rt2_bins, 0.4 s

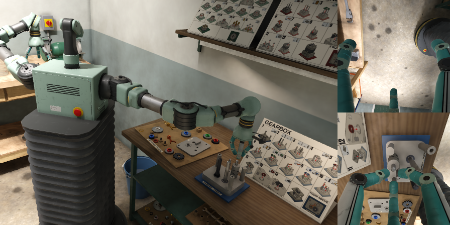R -17 -790 169, 0 -1 -100, -36 93 -1, 19, tips 0 -18 146, 15 9 146, -15 9 146. L 460 450 321, 0 0 -100, 0 -100 0, 142, tips 0 82 147, 71 -41 147, -71 -41 147. Base. Camera -1061 -569 842, 89 10 -44, 15 -98 9

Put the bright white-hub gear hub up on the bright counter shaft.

0 136 137 144 129 127 130 185 128 117 128 138 133 128 119 133 128 128 128 128 128 128 128 0 128 128 128 128 128 128 128 128 128 128 128 128
